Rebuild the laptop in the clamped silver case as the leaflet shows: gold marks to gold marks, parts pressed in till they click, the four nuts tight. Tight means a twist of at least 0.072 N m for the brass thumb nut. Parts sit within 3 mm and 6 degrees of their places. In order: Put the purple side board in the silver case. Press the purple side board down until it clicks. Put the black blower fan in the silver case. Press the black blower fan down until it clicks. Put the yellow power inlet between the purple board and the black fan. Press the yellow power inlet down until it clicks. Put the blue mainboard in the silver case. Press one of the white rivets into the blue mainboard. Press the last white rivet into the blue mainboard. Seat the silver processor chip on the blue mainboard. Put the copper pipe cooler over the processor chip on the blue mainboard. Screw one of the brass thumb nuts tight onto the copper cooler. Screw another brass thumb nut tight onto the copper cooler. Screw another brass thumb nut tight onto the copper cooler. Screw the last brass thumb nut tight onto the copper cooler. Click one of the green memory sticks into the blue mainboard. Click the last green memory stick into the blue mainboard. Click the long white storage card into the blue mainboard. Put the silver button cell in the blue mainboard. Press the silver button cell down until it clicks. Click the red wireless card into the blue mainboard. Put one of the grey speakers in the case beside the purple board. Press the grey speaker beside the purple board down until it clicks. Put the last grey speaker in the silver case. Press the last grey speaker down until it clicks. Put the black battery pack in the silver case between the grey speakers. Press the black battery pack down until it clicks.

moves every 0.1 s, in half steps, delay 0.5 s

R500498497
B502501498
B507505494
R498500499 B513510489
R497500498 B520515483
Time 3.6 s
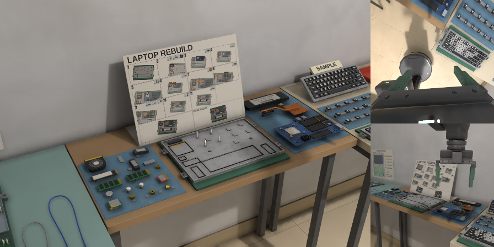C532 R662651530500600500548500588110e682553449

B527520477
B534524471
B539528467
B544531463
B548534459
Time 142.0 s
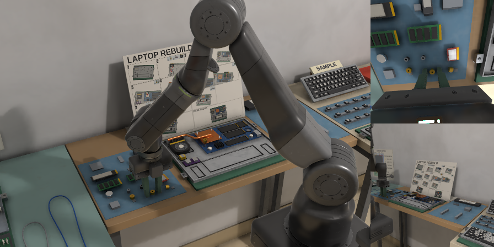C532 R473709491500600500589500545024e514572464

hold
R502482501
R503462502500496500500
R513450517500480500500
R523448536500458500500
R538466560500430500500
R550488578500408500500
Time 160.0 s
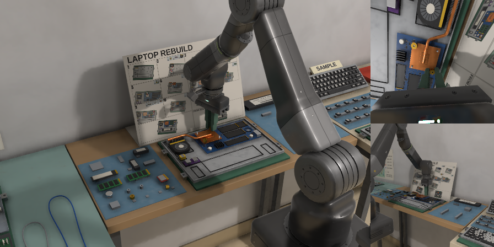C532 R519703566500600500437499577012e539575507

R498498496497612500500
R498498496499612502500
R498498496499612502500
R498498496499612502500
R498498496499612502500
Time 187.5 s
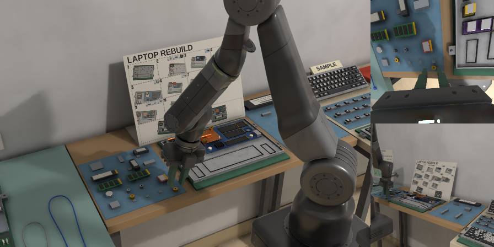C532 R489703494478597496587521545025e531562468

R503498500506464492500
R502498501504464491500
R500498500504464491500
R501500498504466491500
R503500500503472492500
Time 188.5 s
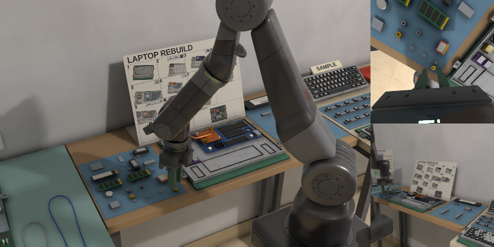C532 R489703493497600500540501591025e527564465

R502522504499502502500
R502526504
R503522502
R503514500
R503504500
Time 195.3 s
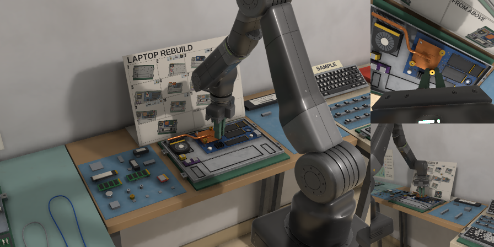C532 R525703554500600501563499578012e542570500

R497500498500610503500
R497500498500610503500
R497500498500612503500
R497500500500612503500
R497500500500612503500
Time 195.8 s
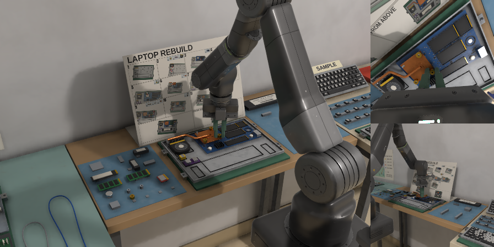C532 R525703554501600501599499483012e542570501

R497500500500612503500
R497500500500612503500
R498500499502612501500
R500500500502604501500
R500500500502564501500
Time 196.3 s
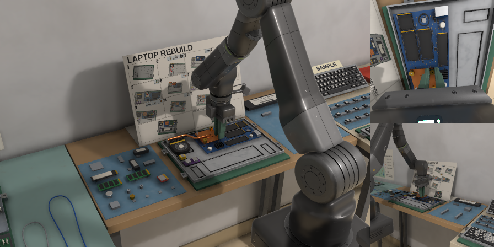C532 R525703554501600500535500406012e542570501

R500500500502524501500
hold
hold
R500500500502498501510
R500500500502498501507
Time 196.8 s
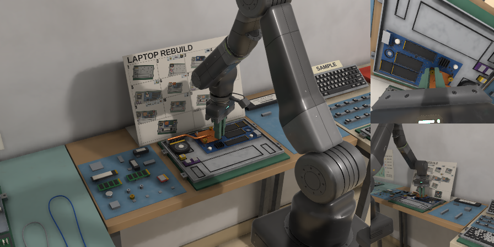C532 R525703554500600500437500422012e542570501

hold
hold
R500500500500490500500
R500498500500450500500
R500498500500406500500
R498498499501386498500
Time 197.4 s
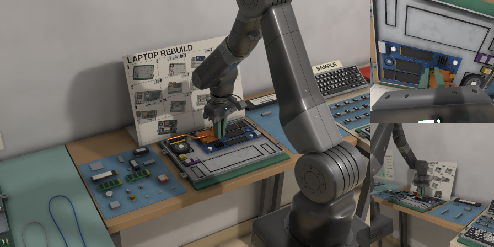C532 R525703554500600501429500429015e542570501

R498498499501382498500
R500498497500382500500
R501498498500382500500
R501498498500382500500
R500498497500382500500
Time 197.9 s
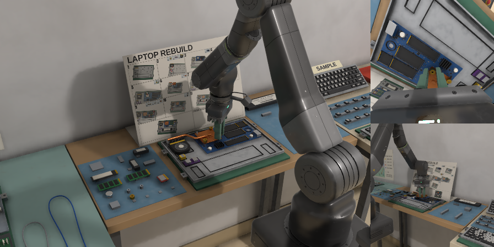C532 R525703555500600500470500405019e542570501

R500498497500382500500
R500498497501382498500
R501498498501382498500
R502500497500382500500
R502500497500382500500
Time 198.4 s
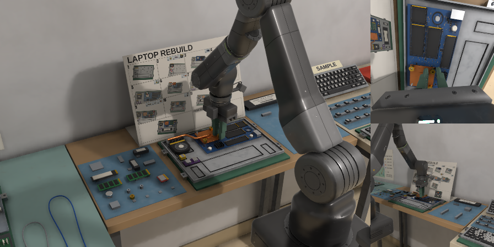C532 R524703554500600501572501431019e542570501

R502498497501382498500
R501498498501382498500
R501498498501382498500
R504500498501382498500
R504498498501382498500
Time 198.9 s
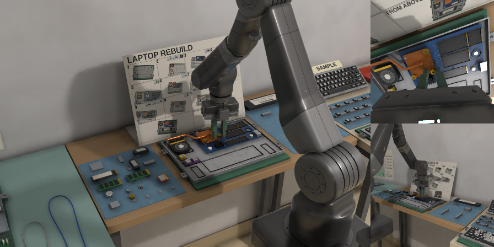C532 R524703554499600501594500534019e542570501

R503498500498382499500
R501498498498382499500
R501500498500382500500
R503498500503382500500
R503498500501382498500
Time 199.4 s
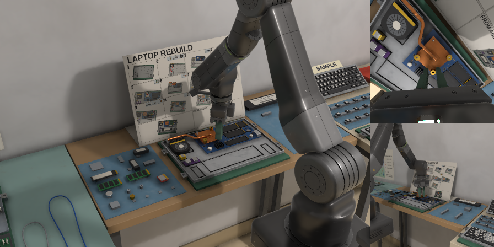C532 R525703554500600501511499599019e542570500

R500498500500382500500
R500500500500382500500
R502498501500388500481
R501498498500418500500
R501498498500460500500
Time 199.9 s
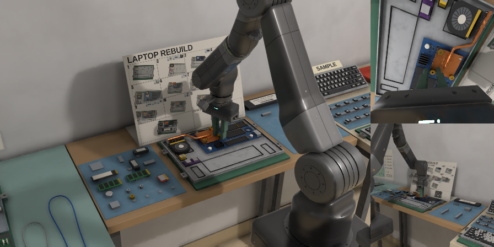C532 R525703554500600501416500554019e542570500

R501500498500526500500
R501500498500584500500
R501500498500608500500
R502500497500612500500
R501500496502612501500
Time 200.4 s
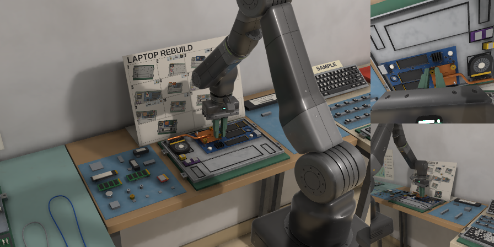C532 R525703554500600500405500468013e542570501

R501500496502612501500
R501500496499612502500
R501500496499612502500
R501500496499612502500
R499500494499612502500
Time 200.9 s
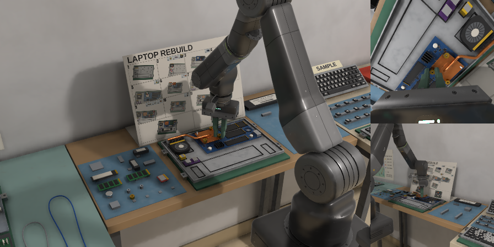C532 R525703554500600501410500544012e542570501

R499500494499612502500
R498500496499612502500
R498500496499610502500
R498500496499610502500
R498500496499612502500
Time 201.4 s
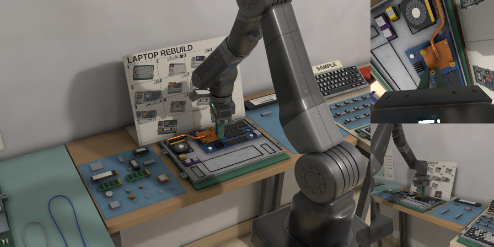C532 R525703554500600501494499600012e542570500

R498500496499612502500
R497500498500612503500
R497500498500612503500
R497500498500612503500
R497500498500612503500
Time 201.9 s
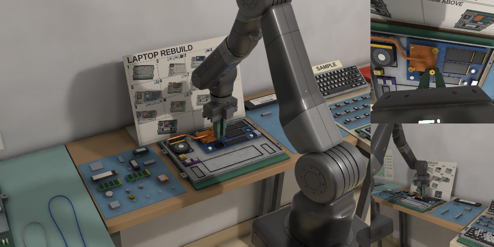C532 R525703554500600501584499555012e542570500

R498500499500612503500
R497500500500612503500
R497500500500612503500
R498500499500612503500
R498500499500612503500
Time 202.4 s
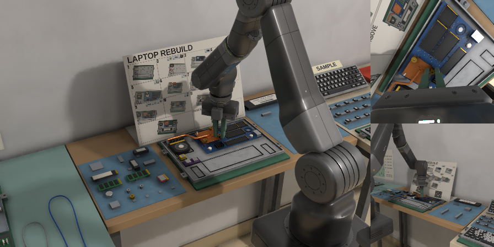C532 R525703554501600501589500454012e542570500

R500500500502612501500
R500498500502610501500
R500498500502604501500
R500498500502566501500
hold
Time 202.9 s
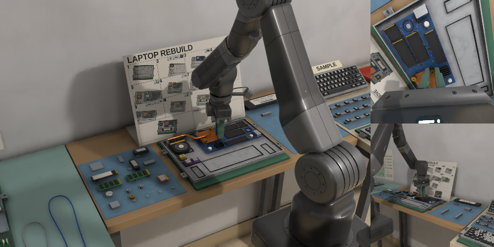C532 R525703554500600500503500400012e542570501

hold
hold
R500498500502500501510
R500498500502500501507
hold
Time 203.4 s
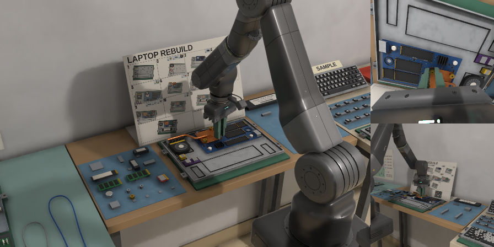C532 R525703554500600500430500428012e542570501

hold
R501500498500472500500
R501500498500426500500
R501498498501394498500
R500498497501384498500
R500498497500382500500
R500500497498382499500
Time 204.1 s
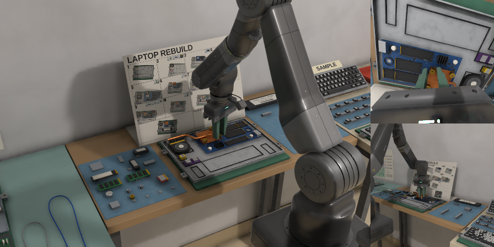C532 R525703554500600501429500429022e542570501

R500500500500382500500
R498498499500382500500
R501498498501382498500
R500498497501382498500
R501500496500382500500
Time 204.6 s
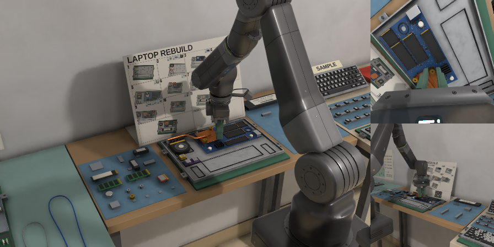C532 R524703554500600501513501401019e542570501

R502498497500382500500
R502498497500382500500
R501498498501382498500
R501500498501382498500
R502500497501382498500
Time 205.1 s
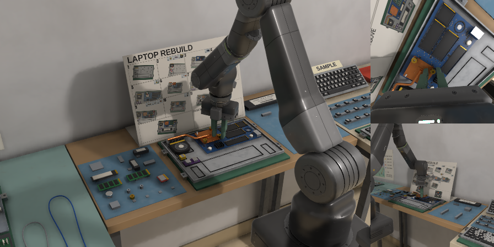C532 R524703554500600501595500468019e542570500

R502500497500382500500
R503498500498382499500
R503498500501382498500
R503498500501382498500
R501498498501382498500
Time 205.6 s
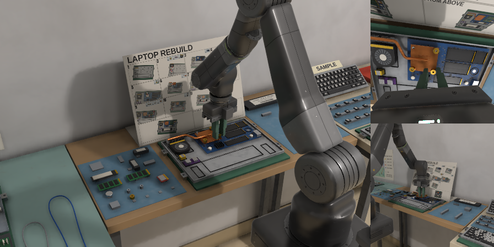C532 R524703554500600501570500571019e542570500

R501500498500382500500
R503500500500382500500
R503498500500382500500
R502498501500382500500
R500498500501382498500
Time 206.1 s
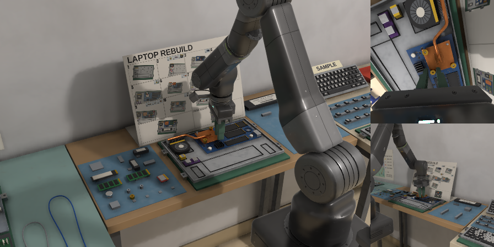C532 R525703554500600501467499595019e542570500

R500500500501402498480
R501498498500436500500
R503498500499492502500
R501498498502558501500
R501498498502598501500
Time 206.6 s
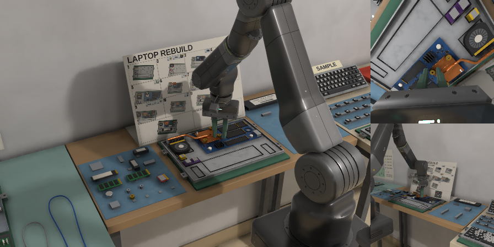C532 R525703554500600500401500512019e542570501

R501498498500612500500
R502498497499612502500
R502498497499612502500
R501498496500612500500
R501498496500612500500
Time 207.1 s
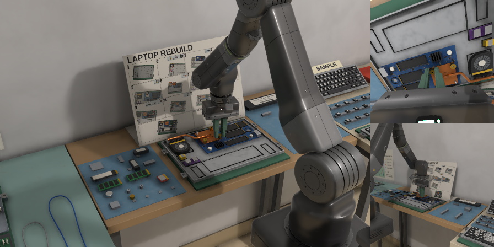C532 R525703554500600501402500483012e542570501

R501498496499612502500
R501498496499612502500
R501498496499612502500
R499498494499612502500
R499498494499612502500
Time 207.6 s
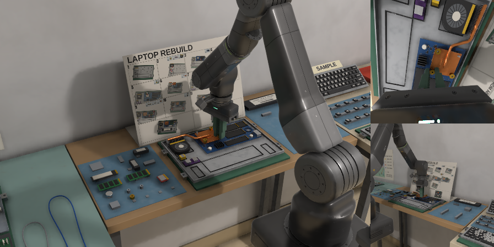C532 R525703554500600501436499577012e542570500

R498498496497612500500
R498498496497612500500
R498498496499612502500
R498498496500612503500
R497498498500612503500
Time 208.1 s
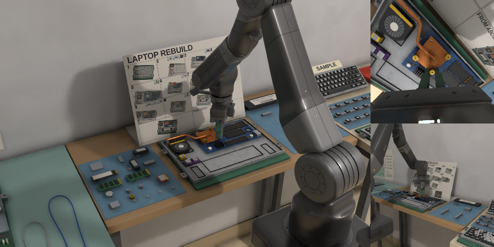C532 R525703554500600501535499593012e542570500

R497498498499612502500
R497498498499610502500
R497498498500610503500
R497498498500612503500
R498498499500612503500
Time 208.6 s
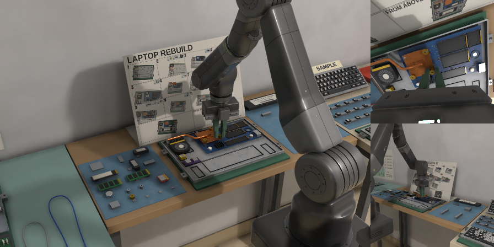C532 R525703554500600501599500515012e542570501

R498498499500612503500
R498498499500612503500
R498498499500612503500
R498498499500612503500
R500498500502612501500
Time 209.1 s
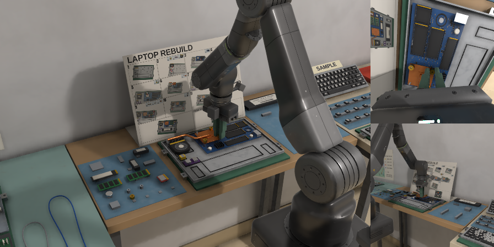C532 R525703554500600501562500422012e542570501

R500498500500586500500
R500498500500542500500
hold
hold
R500498500502500501510
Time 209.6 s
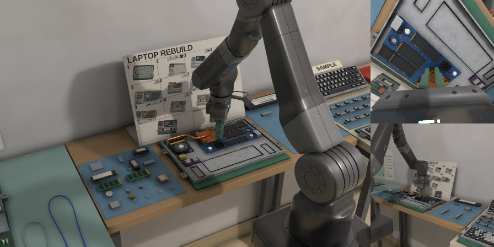C532 R525703554500600501462500407012e542570501

R500498500502500501507
hold
hold
hold
hold
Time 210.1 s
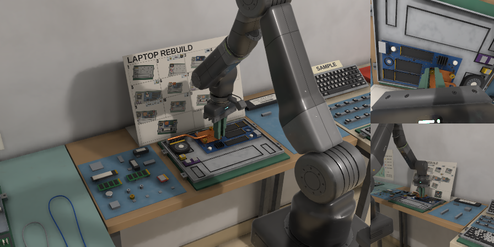C532 R525703554500600500429500429012e542570501

R501500498500492500500
R501500498500450500500
R501498498500406500500
R500498497500386500500
R498498499501382498500
R498500499501382498500
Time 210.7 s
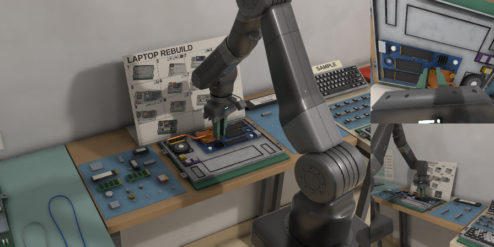C532 R525703554500600501429500429019e542570501

R500500497500382500500
R501498498500382500500
R501498498500382500500
R500498497501382498500
R500498497501382498500
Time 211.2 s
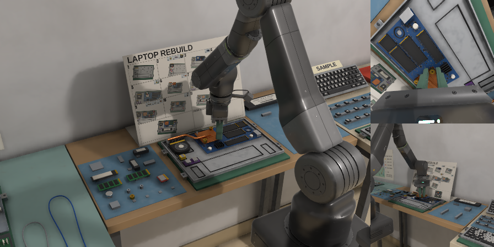C532 R525703554500600501491501400019e542570501

R502498497498382499500
R502500497498382499500
R501500498501382498500
R501498498501382498500
R502498497500382500500
